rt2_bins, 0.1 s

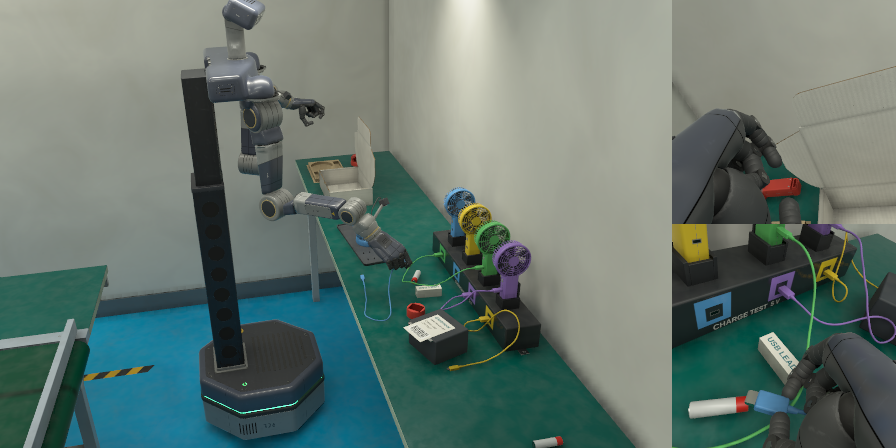R 447 -512 73, 35 20 -92, 48 -88 0, 5, tips 19 32 106, 18 60 108, 6 45 62, -10 42 56, -22 42 51. L 351 349 305, 44 -16 -88, -87 -34 -36, 17, tips 17 -25 106, 17 -70 108, 6 -44 74, -10 -41 66, -21 -39 60. Base. Camera -84 -2174 1051, 17 89 -43, 98 -21 -4

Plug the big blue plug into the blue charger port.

0 133 125 127 128 128 114 255 128 128 128 128 128 128 128 128 128 128 128 128 128 128 128 128 128 128 128 128 128 210 128 128 128 128 128 128 128 128 128 128 128 128 128 128 128 128 128 128
